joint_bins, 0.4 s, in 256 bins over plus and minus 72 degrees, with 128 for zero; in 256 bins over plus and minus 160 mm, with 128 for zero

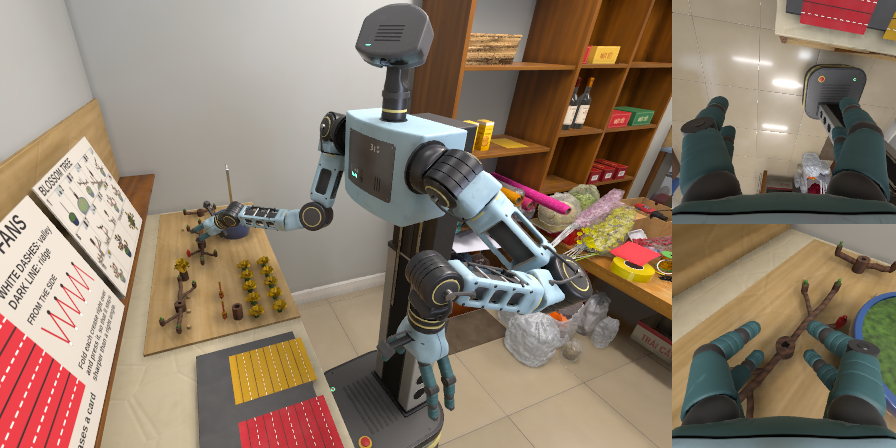R joints 16 -11 49 85 -37 -33 112, 475 -573 87, 44 -71 -56, -85 -53 0, 47, tips 19 -32 132, 19 32 131, -19 31 131, -19 -32 131. L joints -38 43 40 139 59 -110 102, 260 398 215, 0 0 -100, 0 -100 0, 112, tips 19 66 131, 19 -66 131, -19 -66 131, -19 66 131. Torso joints 781. Base. Camera 600 696 751, -43 -77 -47, -88 48 2

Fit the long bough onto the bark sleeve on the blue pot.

135 136 134 107 120 138 136 109 128 128 128 128 128 128 128 128 128 128 128 128 128 128 128 128 128 128 128 255 128 128 128 128 128 128 128 128 128 128 128 128 128 128 128 128
